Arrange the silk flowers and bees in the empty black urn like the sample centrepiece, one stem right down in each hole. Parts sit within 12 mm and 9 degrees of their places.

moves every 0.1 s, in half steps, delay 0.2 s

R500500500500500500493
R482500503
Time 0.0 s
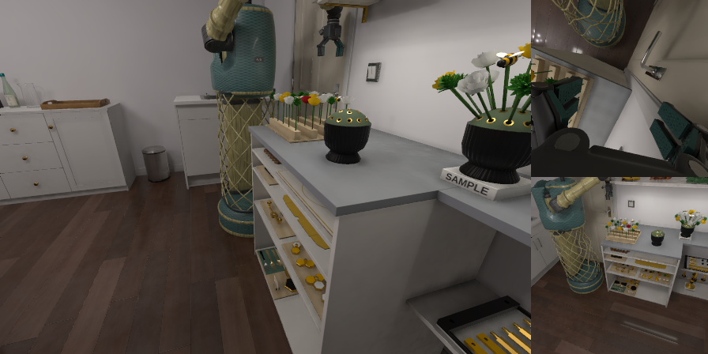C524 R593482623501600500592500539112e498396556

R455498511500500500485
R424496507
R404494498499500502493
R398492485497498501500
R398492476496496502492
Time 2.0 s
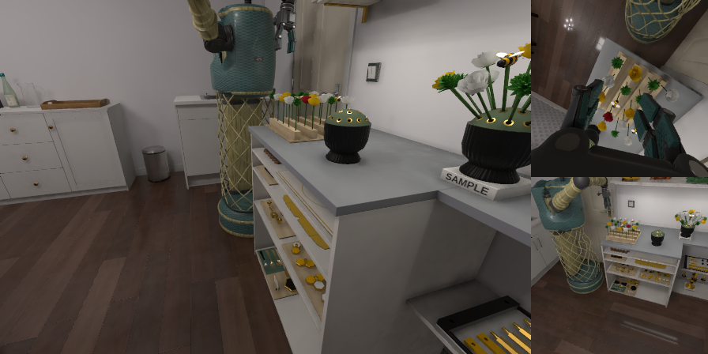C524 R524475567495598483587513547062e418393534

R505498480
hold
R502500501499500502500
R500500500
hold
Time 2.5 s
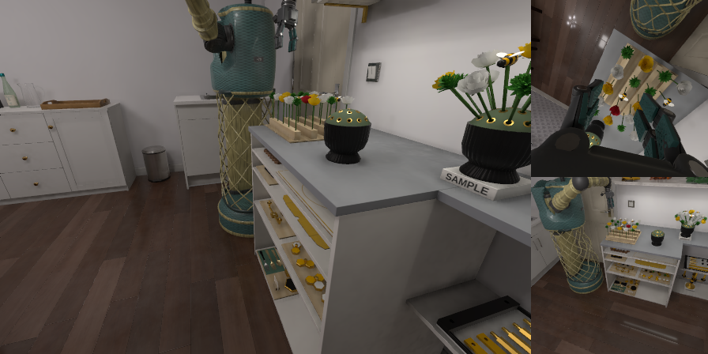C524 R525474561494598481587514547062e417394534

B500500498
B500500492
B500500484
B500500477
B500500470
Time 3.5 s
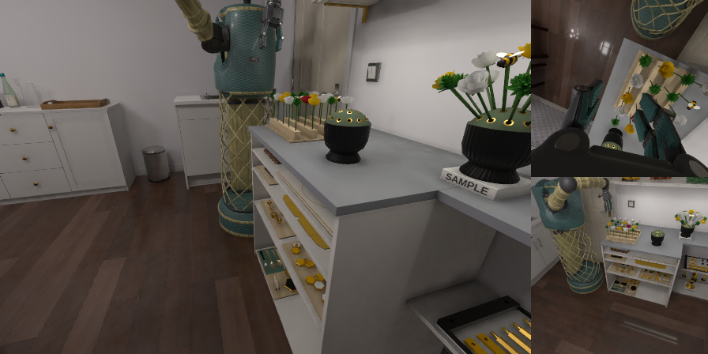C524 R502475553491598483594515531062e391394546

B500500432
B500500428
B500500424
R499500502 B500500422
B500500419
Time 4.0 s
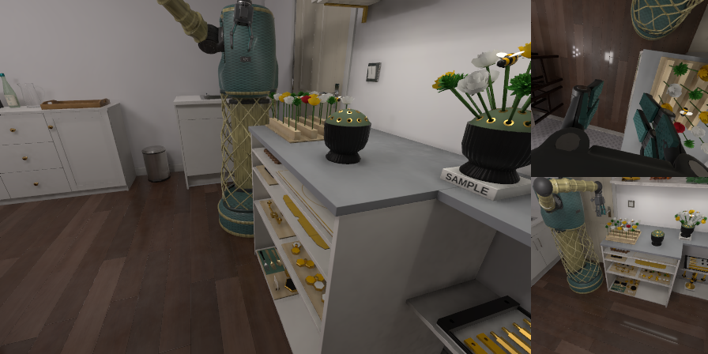C524 R466474550486598486599514505062e357394572

B500500419
B500500417
B500500417
B500500419
B500500419
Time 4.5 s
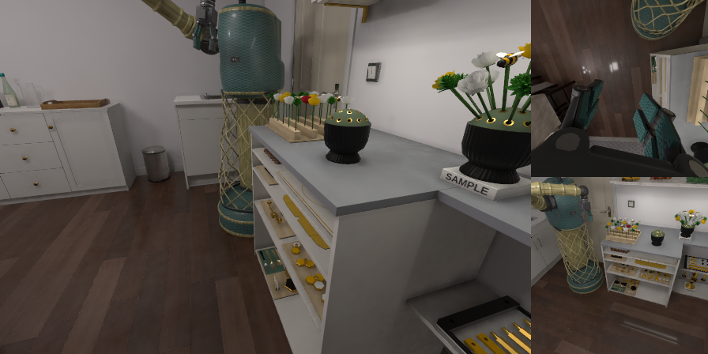C524 R424475559483598491596514475062e328394613

B500500422
B500500426
B500500429
B500500433
B500500439
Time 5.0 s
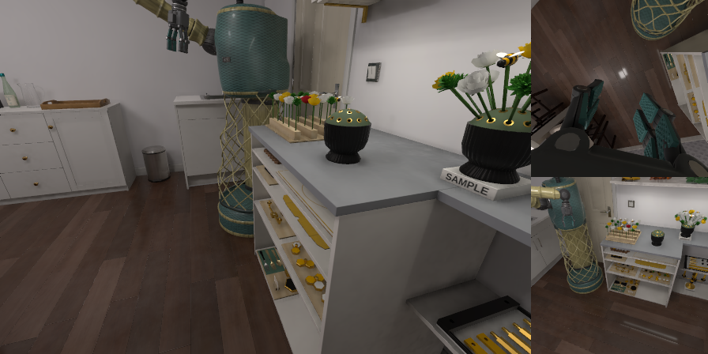C524 R390475578481598496584514448062e313394659

B500500443
B500500450
B500500457
R502500497 B500500463
B500500471
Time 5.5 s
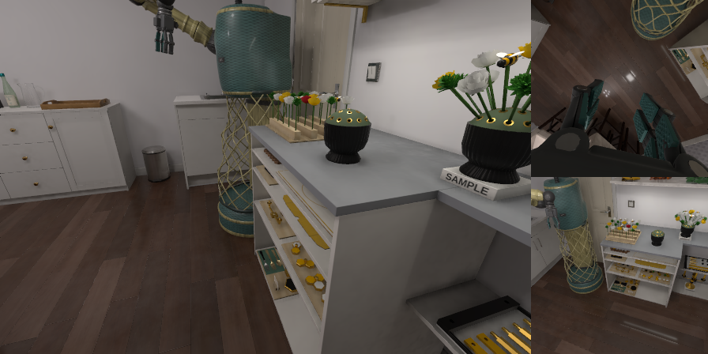C524 R371474596480598500573514433062e311394687

B500500478
R504500498 B500500486
B500500494
hold
hold
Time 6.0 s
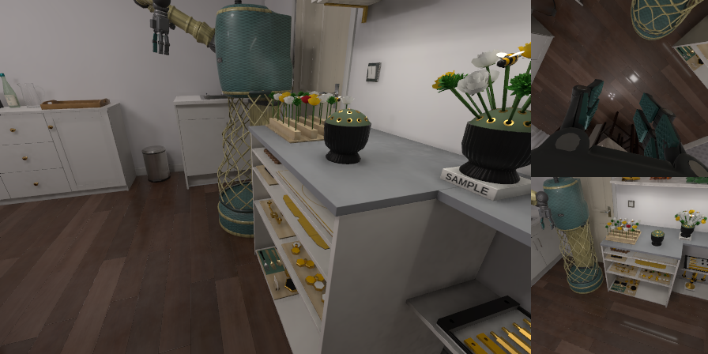C524 R364475605480598501567514427062e312394703

B501500500
B506500500
B513500500
B520500500
B528500500
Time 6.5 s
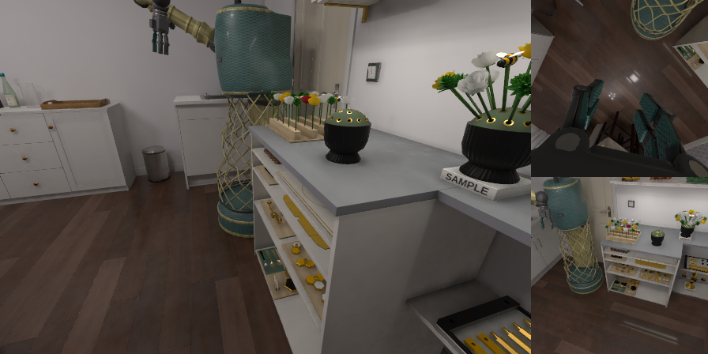C524 R363474604480598501566514427062e311393702

B535500500
B541500500
B547500500
B552500500
B557500501
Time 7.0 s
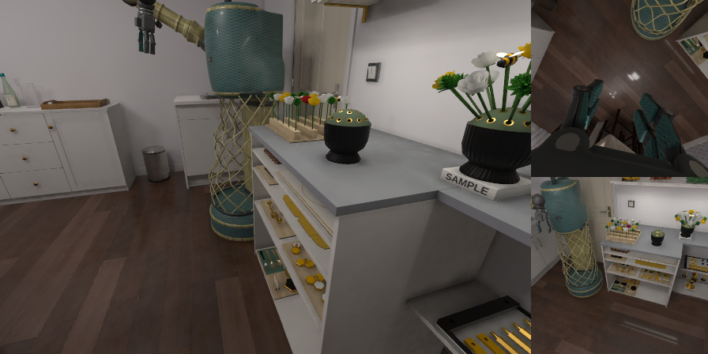C524 R348474593480598501566514427062e298393693

B560500501
B562500500
B565500500
B566500500
B566500500
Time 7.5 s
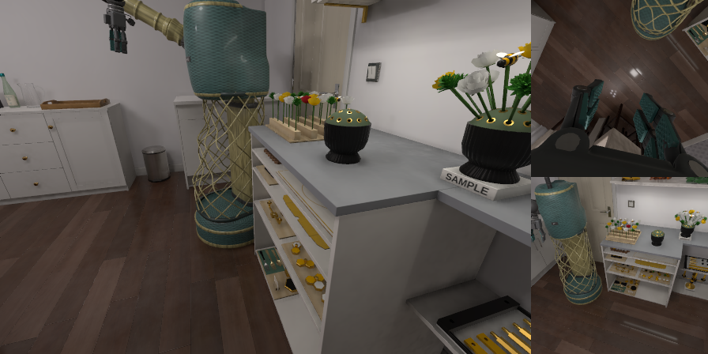C524 R322475573480598502567514427062e273394674

B564500500
B561500500
B560500500
B556500501
B551500501
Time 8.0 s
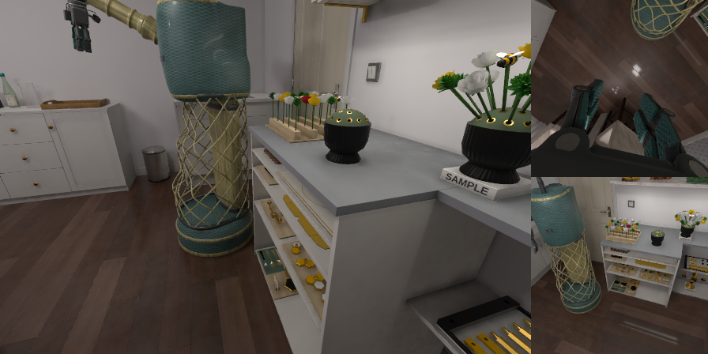C524 R291474550480598502567514427062e239393648

B546500500
B540500500
B533500500
B527500500
B520500500
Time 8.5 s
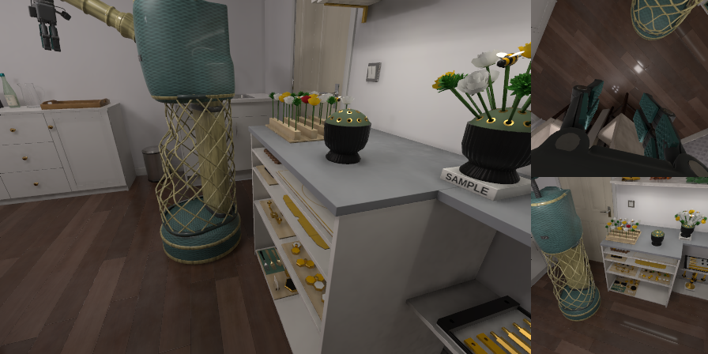C524 R272475536481598502567514427062e220394634

B512500500
hold
B501500503
B501500508
B502500513
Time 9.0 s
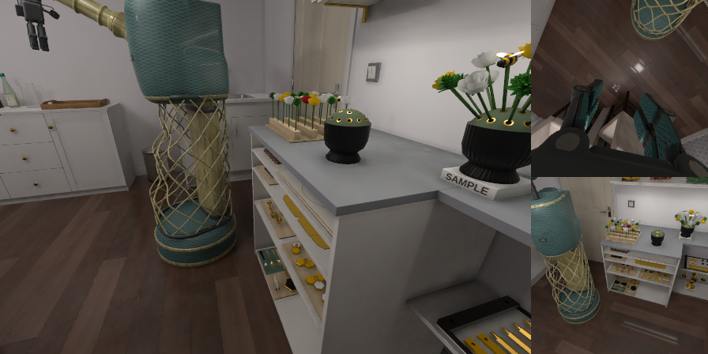C524 R267474532480598501567514427062e215394630

B503500517
B505500522
B506500527
B506500532
R502500497 B507500537
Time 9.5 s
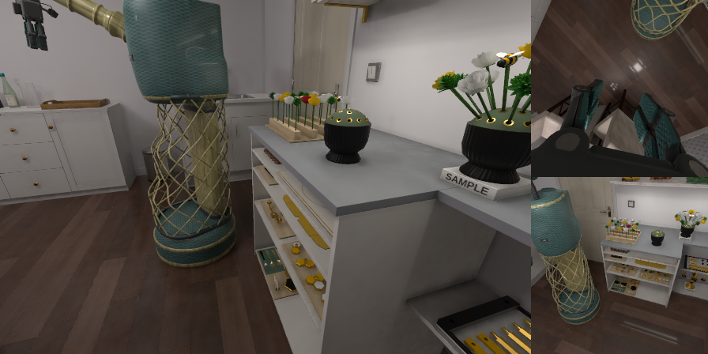C524 R272474523480598500572514432062e213393617

B509501542
B510501546
B510501549
B511501553
B512501557
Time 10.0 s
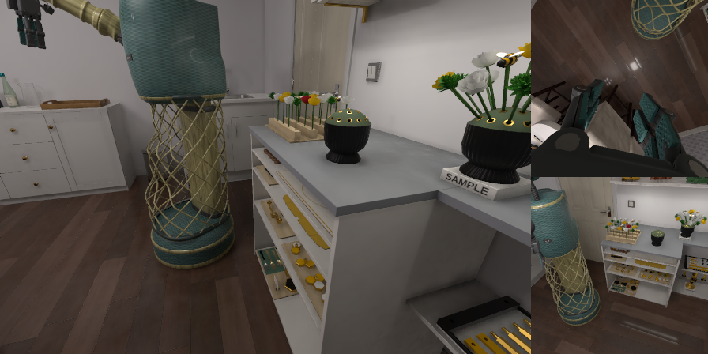C524 R285475504481598497582514445062e211393586

B513501561
R502502497 B514501564
B514501567
B515501571
B515501573
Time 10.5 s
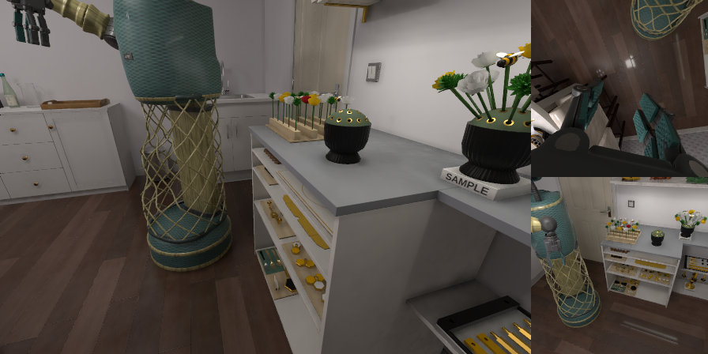C524 R308475480482598492593514466062e217393543

B516501576
B516501577
B517502579
B517502581
B518502583
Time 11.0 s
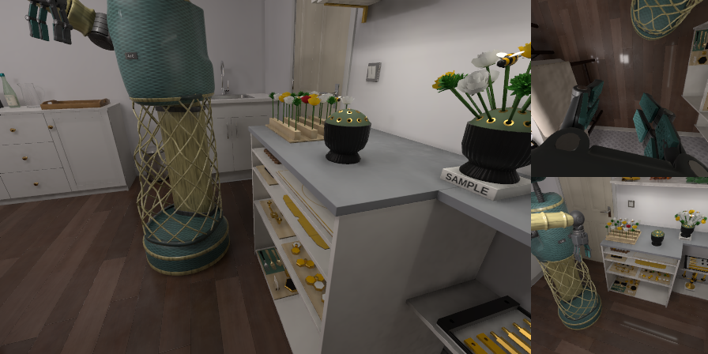C524 R339475462485598488599514491062e232393503

R503500499 B518502583
B518502584
B517502584
B517502585
B518502585
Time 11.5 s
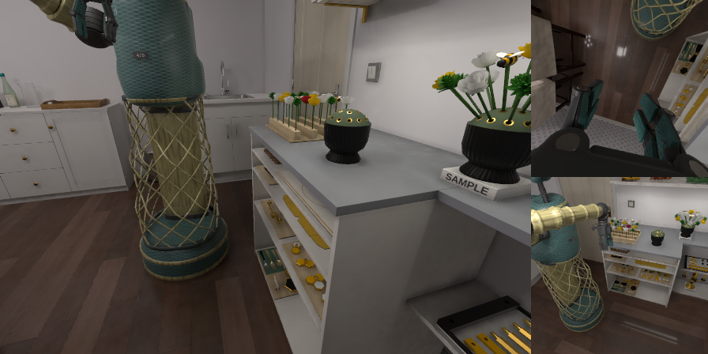C524 R383475451489598484596515523062e268393457

B518502583
B518502584
B517502583
B517502582
B517502580
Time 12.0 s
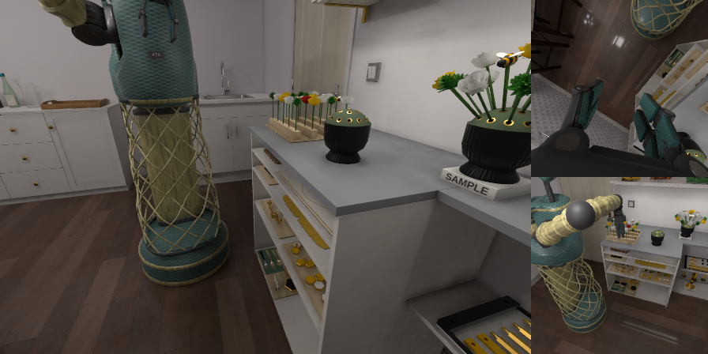C524 R432475456496598481582514556062e328393418

B516502577
B516502577
B515502573
B515502572
B514502569
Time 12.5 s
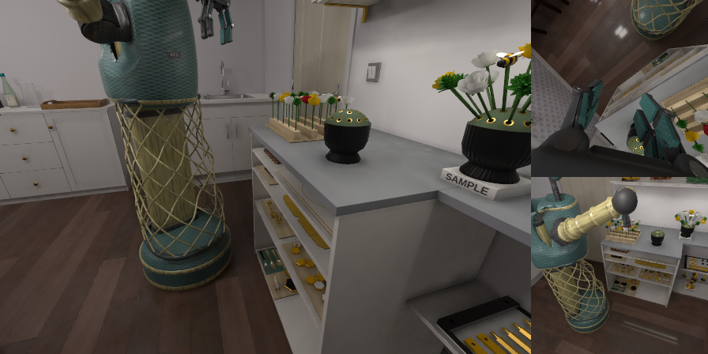C524 R470475473501598480562515577062e382393406

B513502565
B513502562
B512502560
B511502555
B510502552
